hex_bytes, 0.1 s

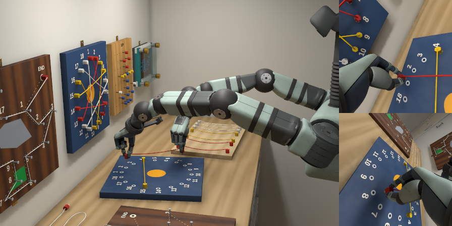R 39 573 1549, 0 100 1, -43 1 -90, 2, tips 11 28 104, 16 48 106, 5 38 52, -8 35 47. L -159 575 1501, 0 100 0, 81 0 -59, 2, tips 12 -29 105, 15 -49 106, 6 -38 52, -8 -36 47. Base. Camera 1482, 0 27 96, 100 1 0

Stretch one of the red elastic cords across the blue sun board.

7FE80E803800800800FFF8008008008008008008008008008008008007F38018028007F97EBFFF800800800800800800800800800800800800800800800
